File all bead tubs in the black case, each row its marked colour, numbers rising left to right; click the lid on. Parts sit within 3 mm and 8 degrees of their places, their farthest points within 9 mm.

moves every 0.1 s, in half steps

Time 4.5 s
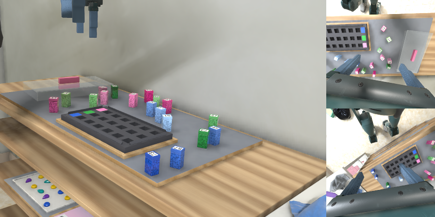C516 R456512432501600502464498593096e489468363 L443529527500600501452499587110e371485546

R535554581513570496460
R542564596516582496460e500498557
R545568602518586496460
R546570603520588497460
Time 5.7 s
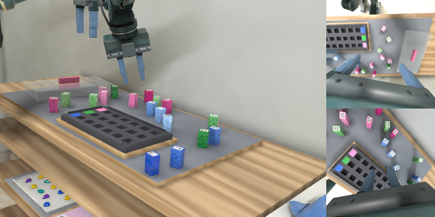C516 R484555493521594528597476505034e487481405 L443529527500600501452499587110e371485546

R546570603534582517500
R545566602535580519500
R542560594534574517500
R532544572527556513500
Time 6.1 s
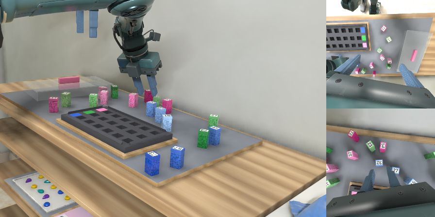C516 R493568513527589536586494450034e481496419 L443529527500600501452499587110e371485546

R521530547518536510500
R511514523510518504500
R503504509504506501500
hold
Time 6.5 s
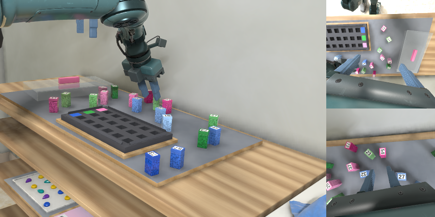C516 R495571517529588538580500440034e478501424 L443529527500600501452499588110e371485546

hold
R510490493 L504516504500490500460
R524480485 L510538513500478500460
R545480469 L520572523500458500460
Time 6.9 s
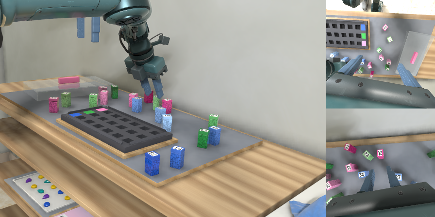C516 R498568515529588538580500440034e479500422 L444534529500600501443499582095e371486546

R560488458 L527598533500440500460
R572496451 L531616537500430500460e521532504
R574500449 L532620538500428500460e525534503
R574502449 L532616538499428499460e531530500
